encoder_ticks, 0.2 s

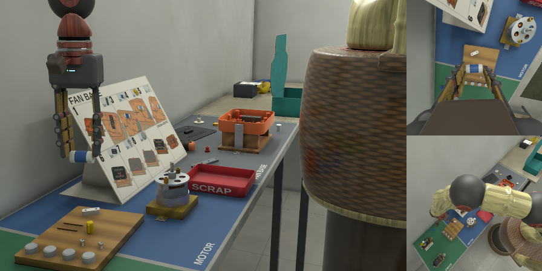R joints -43 42 22 80 1 35 106, 514 447 176, 1 1 -100, -90 -44 -1, 45. Torso joints 413. Base. Camera -88 995 414, 49 -83 -27, -86 -51 0
1563,2532,2299,2954,2055,2442,3256,45,413,0,0,2048

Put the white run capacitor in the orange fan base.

1593,2463,2308,3013,2054,2449,3157,35,413,0,0,2048
